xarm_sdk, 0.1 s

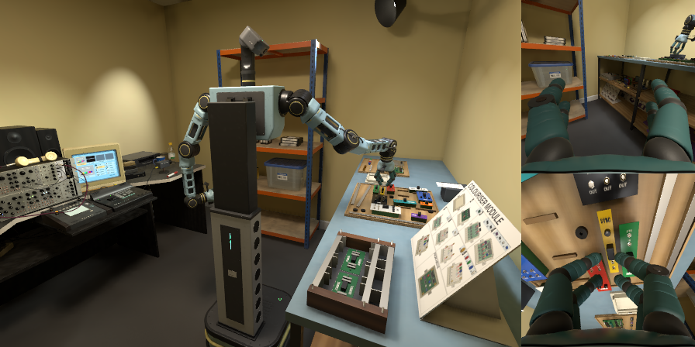R 477 -602 934, 24 -3 -97, 15 99 0, 17, tips 18 -17 131, 19 17 131, -19 17 131, -19 -17 131. L 206 260 847, 83 -54 10, -55 -84 4, 112, tips 19 66 131, 19 -66 131, -19 -66 131, -19 66 131. Base. Camera -1056 -601 1401, 86 43 -28, 44 -90 -2
right.set_servo_cartesian([477.4, -601.7, 934.4, 179.9, 14.0, 171.1])
right.set_gripper_position(129)
right.move_thumb(18.4, -16.7, 130.8)
right.move_index(18.6, 16.5, 130.9)
right.move_middle(-18.6, 16.5, 131.0)
right.move_ring(-18.6, -16.7, 131.2)
left.set_servo_cartesian([206.4, 259.9, 847.4, 21.9, -84.1, 124.9])
left.set_gripper_position(850)
left.move_thumb(18.6, 66.1, 131.1)
left.move_index(18.6, -66.0, 131.1)
left.move_middle(-18.6, -66.0, 131.1)
left.move_ring(-18.6, 66.1, 131.0)
base.move(0.0, 0.0, 0.0)

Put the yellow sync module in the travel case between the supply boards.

right.set_servo_cartesian([495.2, -602.3, 935.3, 180.0, 15.0, 179.1])
right.set_gripper_position(132)
right.move_thumb(18.4, -16.8, 130.9)
right.move_index(18.6, 16.8, 131.0)
right.move_middle(-18.6, 17.0, 131.1)
right.move_ring(-18.6, -16.9, 131.3)
left.set_servo_cartesian([206.2, 259.9, 847.3, 21.2, -84.0, 125.6])
base.move(0.2, -0.1, 0.0)
